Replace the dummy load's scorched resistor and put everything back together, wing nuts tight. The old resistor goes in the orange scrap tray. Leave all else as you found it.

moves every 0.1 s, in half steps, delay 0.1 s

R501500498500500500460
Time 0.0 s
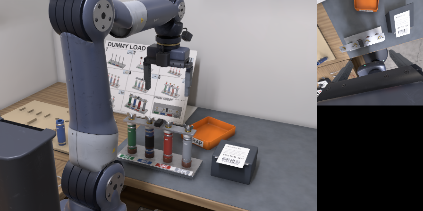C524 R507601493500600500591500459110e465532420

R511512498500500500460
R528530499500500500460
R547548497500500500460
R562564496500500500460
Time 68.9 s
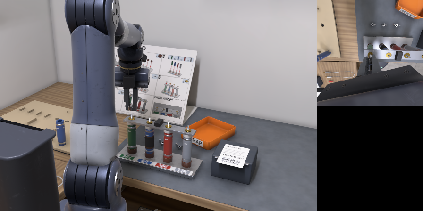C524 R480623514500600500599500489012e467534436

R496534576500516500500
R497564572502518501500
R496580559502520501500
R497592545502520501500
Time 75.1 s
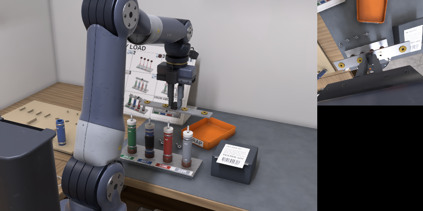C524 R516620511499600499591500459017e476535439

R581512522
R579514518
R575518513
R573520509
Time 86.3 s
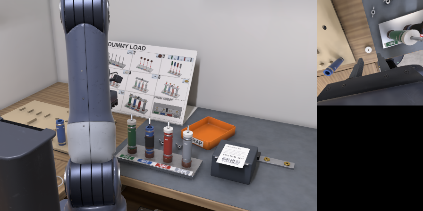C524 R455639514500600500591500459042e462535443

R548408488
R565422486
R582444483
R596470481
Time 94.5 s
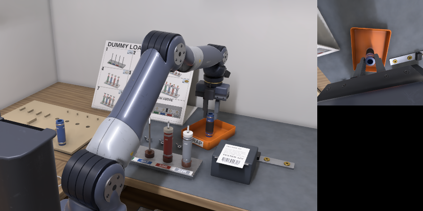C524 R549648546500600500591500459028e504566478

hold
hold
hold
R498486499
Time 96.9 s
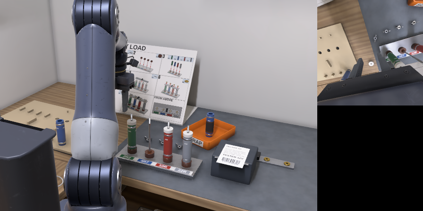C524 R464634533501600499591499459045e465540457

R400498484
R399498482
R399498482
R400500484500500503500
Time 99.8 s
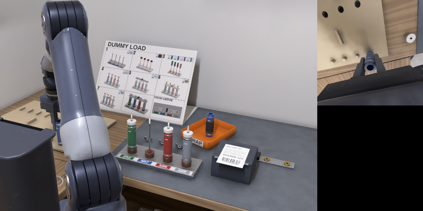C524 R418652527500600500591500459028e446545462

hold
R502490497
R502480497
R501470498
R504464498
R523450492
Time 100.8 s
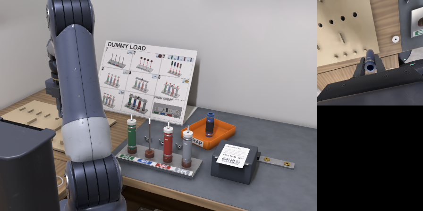C524 R426636524499600500591500459028e453539452

R591438475
R592442473
R593444474
R595448473
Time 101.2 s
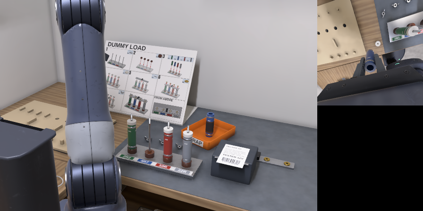C524 R445623519499600500591501459028e461535441

R597450472
R599454474
R599458474
R600466472
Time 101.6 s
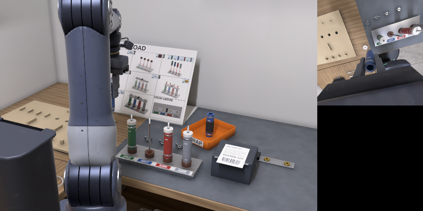C524 R466612513499600500591501459028e465533431

R603474472
R598494475
R585516479
R554530488
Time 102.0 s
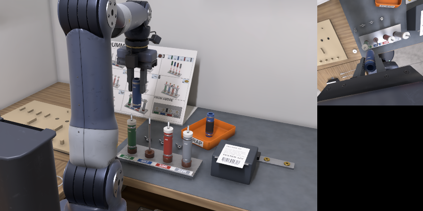C524 R487607508499600500591501459028e467532427

R526532495
R507520498
R501504498501500498500
hold
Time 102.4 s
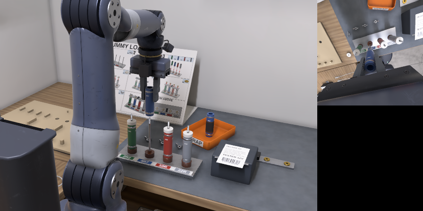C524 R495613506499600499591500459028e468532428

hold
R500522500
R502546501
R502564501
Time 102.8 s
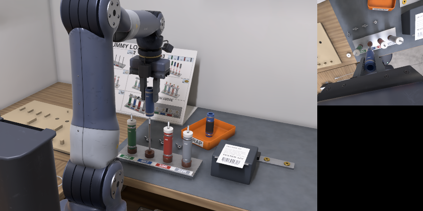C524 R494614506500600500591500459028e468532428

R500572500
R500578500
R500578500
R501570498
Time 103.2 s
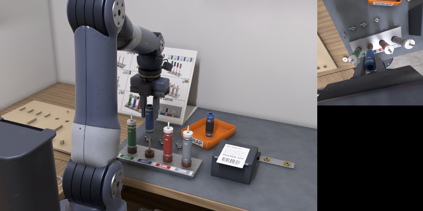C524 R494630506500600500591500459028e470533434

R501560498
R501542498
R500524500
R501516498
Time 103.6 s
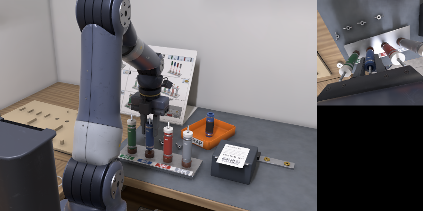C524 R495643506500600500591500459028e472535441

R501514498
hold
R500502500
hold
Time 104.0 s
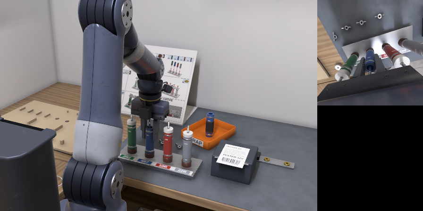C524 R495646506500600500591500459028e473535443

hold
R500500497500500500514
hold
hold
hold
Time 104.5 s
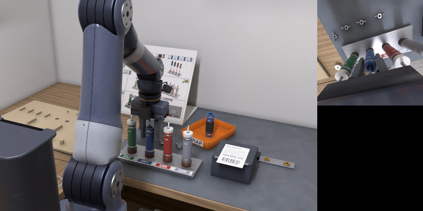C524 R494647506500600500591500459040e473535443

R500486500
R500464500
R501438498
R501414498
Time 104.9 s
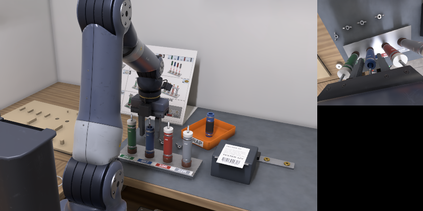C524 R494643506500600500591500459042e472535441

R493406500
R479418502
R455434507
R426452513
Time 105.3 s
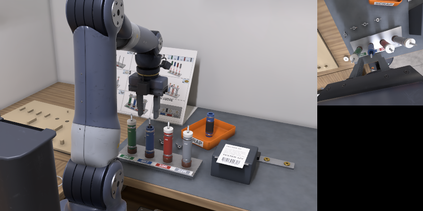C524 R492625506500600500591500459042e469533432

R408472517
R401496519
R404522519
R411546516
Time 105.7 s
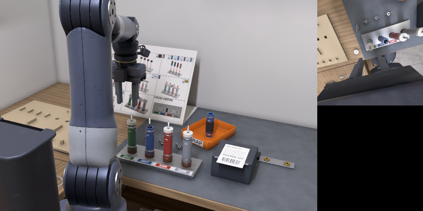C524 R474618510501600500591499459042e466533430

R425568514
R440584510
R456596510
R470602507
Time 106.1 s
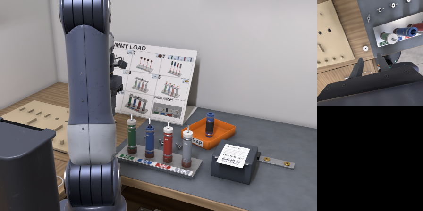C524 R457631513501600499591499459042e463534438

R480598503
R490588500
R497564500
R501538498
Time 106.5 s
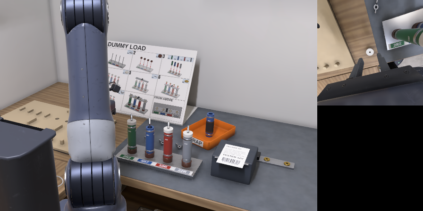C524 R452652514500600499591499459042e460538451

R501516498502500501500
hold
hold
hold
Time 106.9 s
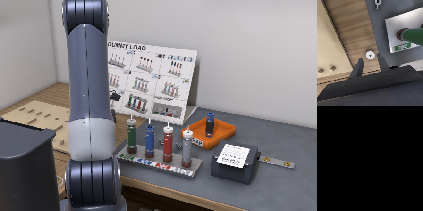C524 R452658514500600500591500459042e460539454

R501516498
R501532498
R502536497
R501530498
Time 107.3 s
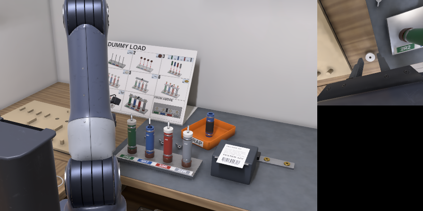C524 R452662514500600500591500459042e460540457

R501518498
hold
hold
R501498498500500500460
R501498498500500500460
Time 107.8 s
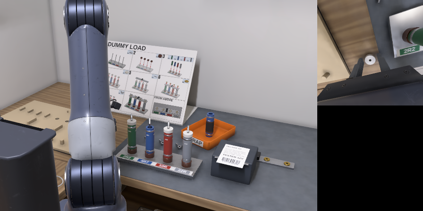C524 R452665514500600500591500459042e459542460

R501498498500500500460
hold
hold
hold
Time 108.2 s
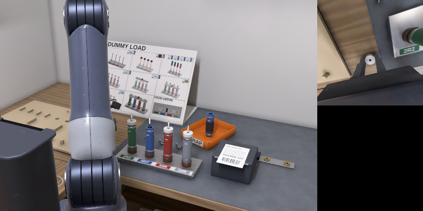C524 R452665514500600500591500459029e459542460

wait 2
R501472498
R502440497
R508414496
R515400496
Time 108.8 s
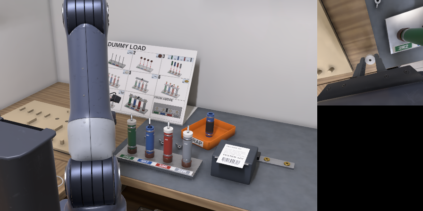C524 R452657514500600500591500459029e460539455

R525394493
R532396491
R543402489
R556406489
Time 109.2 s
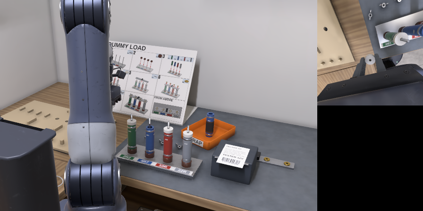C524 R458634513500600500591500459029e463534440

R569418487
R581432485
R591452480
R600472479
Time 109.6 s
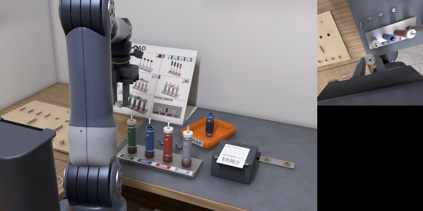C524 R473618510499600500591501459029e465533430

R599504481
R586530484
R557542490
R527538497
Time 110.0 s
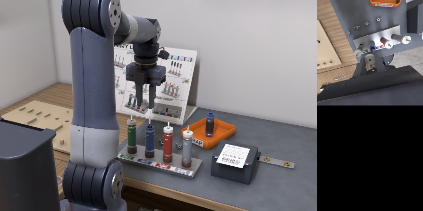C524 R493619506499600500591501459029e468533429

R508524499
hold
hold
hold
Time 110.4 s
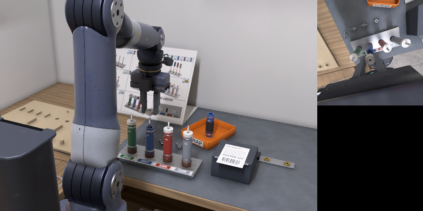C524 R495624506500600500591500459029e469533432

R500510500
R500518500
R500518500
R500512500
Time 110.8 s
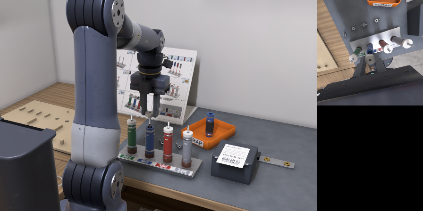C524 R495626506500600500591500459029e469533432

R501506498
R501502498
hold
hold
R500512500
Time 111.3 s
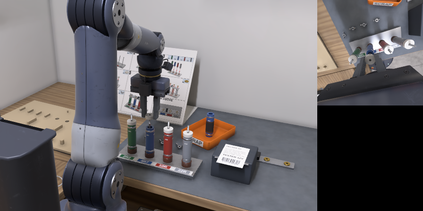C524 R495628506500600500591500459029e469533433

R500526500
R501532498
R501530498
R501524498
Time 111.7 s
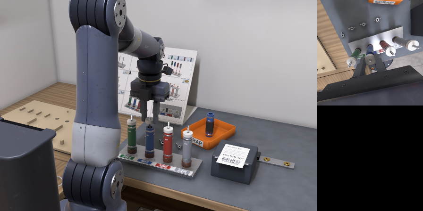C524 R495632506500600500591500459029e470534435

R500518500
hold
hold
R501502498500500500513
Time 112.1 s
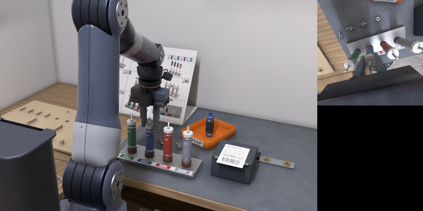C524 R494636506500600500591500459029e471534437

hold
hold
hold
R501494498
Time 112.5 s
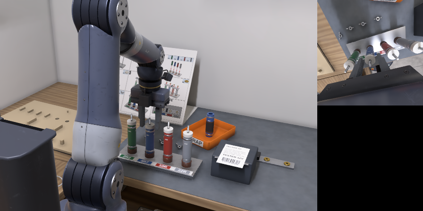C524 R495636506500600500591500459042e471534437

R501474498
R500454500502500501484
R508444503
R520446510500500500500
